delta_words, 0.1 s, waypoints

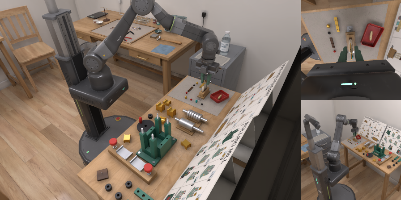R 255 663 923, 0 100 0, 78 0 -63, 22. Base. Camera 753, -5 64 77, 100 7 0

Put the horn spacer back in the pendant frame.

R left 3 up 35 away 2 tipaway 0 B501500500
